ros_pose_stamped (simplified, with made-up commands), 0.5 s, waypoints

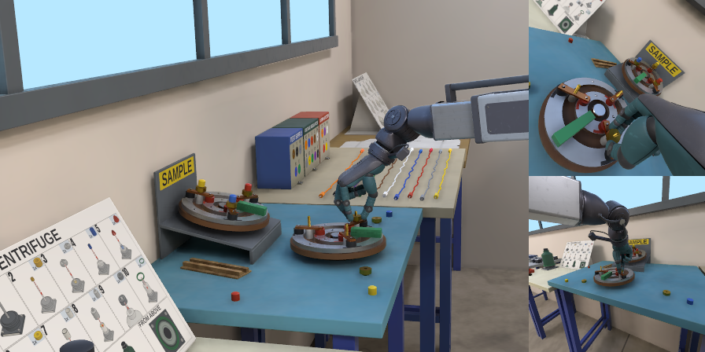R 631 -241 923, -1 1 -100, 97 25 -1, 16, tips 14 32 122, 24 61 122, 7 64 122, -8 29 69, -16 30 60. Base. Camera 369 1379 1369, 27 -94 -21, -96 -27 -4
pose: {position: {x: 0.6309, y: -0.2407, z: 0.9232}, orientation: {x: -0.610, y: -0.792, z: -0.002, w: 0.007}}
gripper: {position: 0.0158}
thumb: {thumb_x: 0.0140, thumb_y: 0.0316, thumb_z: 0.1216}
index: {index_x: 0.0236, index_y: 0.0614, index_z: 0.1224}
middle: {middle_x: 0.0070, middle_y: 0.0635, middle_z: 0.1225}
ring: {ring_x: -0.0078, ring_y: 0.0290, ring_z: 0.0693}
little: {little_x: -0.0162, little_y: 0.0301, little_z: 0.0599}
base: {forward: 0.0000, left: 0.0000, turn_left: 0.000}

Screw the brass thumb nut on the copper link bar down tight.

pose: {position: {x: 0.6309, y: -0.2404, z: 0.9229}, orientation: {x: -0.918, y: -0.397, z: -0.001, w: 0.003}}
gripper: {position: 0.0007}
thumb: {thumb_x: 0.0172, thumb_y: 0.0539, thumb_z: 0.1126}
index: {index_x: 0.0215, index_y: 0.0499, index_z: 0.1191}
middle: {middle_x: 0.0055, middle_y: 0.0505, middle_z: 0.1169}
ring: {ring_x: -0.0077, ring_y: 0.0279, ring_z: 0.0639}
little: {little_x: -0.0162, little_y: 0.0305, little_z: 0.0580}
base: {forward: -0.0002, left: 0.0001, turn_left: 0.000}
